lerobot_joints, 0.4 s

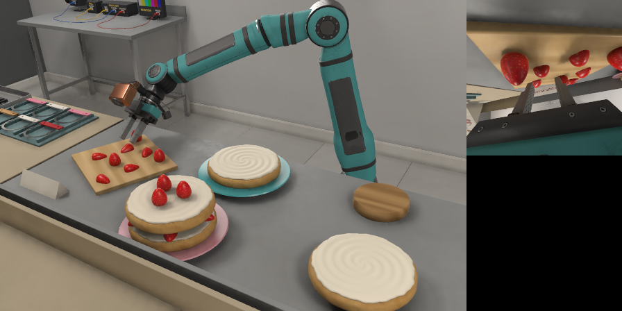R joints 80 8 104 55 52 -88, 332 -709 54, 70 -28 -66, 37 93 0, 41. Camera 1494 57 699, -83 -30 -48, -31 95 -5
{"j1.pos": 80.0, "j2.pos": 8.2, "j3.pos": 104.4, "j4.pos": 55.0, "j5.pos": 51.7, "j6.pos": -88.4, "grip.pos": 38}

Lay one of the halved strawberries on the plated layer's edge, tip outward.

{"j1.pos": 79.7, "j2.pos": 9.3, "j3.pos": 105.5, "j4.pos": 56.4, "j5.pos": 50.7, "j6.pos": -90.7, "grip.pos": 38}
